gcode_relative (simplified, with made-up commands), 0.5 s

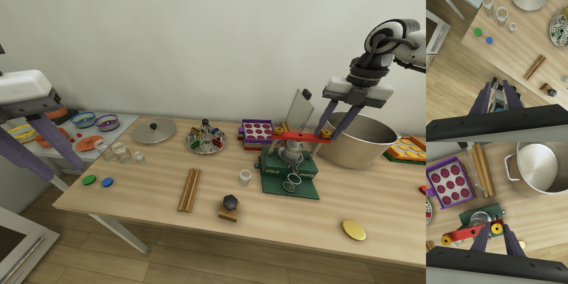R 532 -379 209, 0 0 -100, -52 -85 -1, 37. L 333 301 277, 0 0 -100, 57 -82 0, 36. Base. Head 0 41. Camera 154 0 501, 75 0 -66, 0 -100 0

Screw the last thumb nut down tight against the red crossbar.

T1 G91 G1 X0.0 Y0.0 Z0.0 A0.0 B0.0 C-1.9 S20.1
